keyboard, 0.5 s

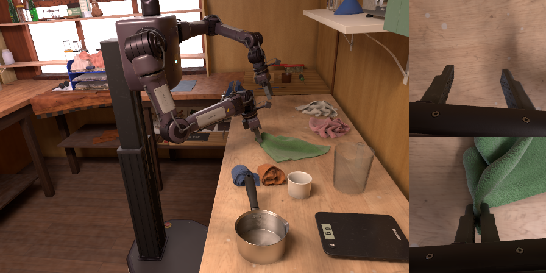R 204 600 1243, 31 95 2, 5 0 -100, 7. L 297 473 1484, 32 94 -10, -30 0 -95, 61. Base. Camera 1514, -3 42 91, 100 7 0

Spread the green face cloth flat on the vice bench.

R> a33 w13 x1 L> d10 w10 q1
